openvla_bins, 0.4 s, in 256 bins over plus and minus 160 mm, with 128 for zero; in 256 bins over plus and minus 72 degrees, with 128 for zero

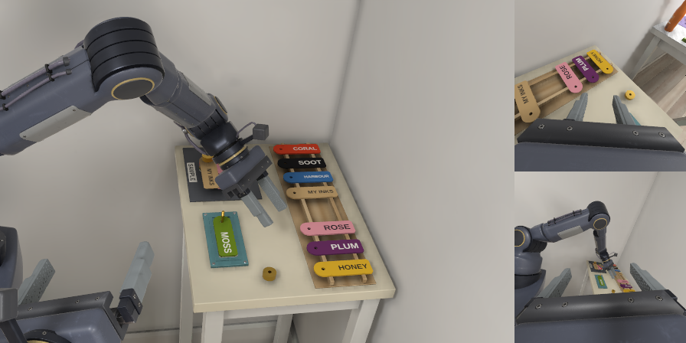R -175 99 637, 10 -54 84, 95 -19 -23, 110. L 30 78 1143, 57 81 14, -50 48 -72, 46. Base. Camera 825, 10 -79 -61

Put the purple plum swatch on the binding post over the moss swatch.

128 128 128 128 128 128 255 156 139 124 131 105 110 107 128 128 128
